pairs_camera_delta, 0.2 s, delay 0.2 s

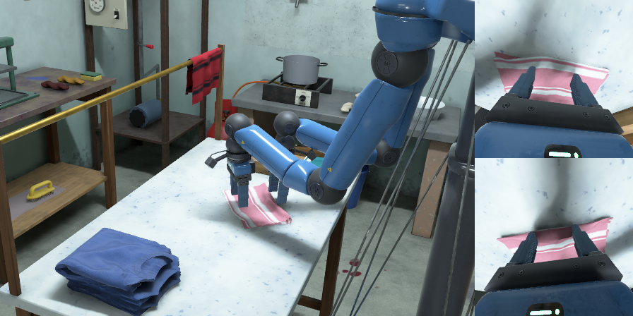R 121 108 1598, -9 92 38, 26 39 -88, 69. L 6 115 1565, 2 91 41, -26 -39 88, 70. Base. Camera 759, 5 -92 -39

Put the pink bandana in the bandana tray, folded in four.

R: position x=-10 y=+9 z=+3 | L: position x=-1 y=+10 z=+3 rotation rx=+0.3 ry=+0.7 rz=-1.4 grip=-3 | base forward=+0 left=+0 turn_left=+0.0
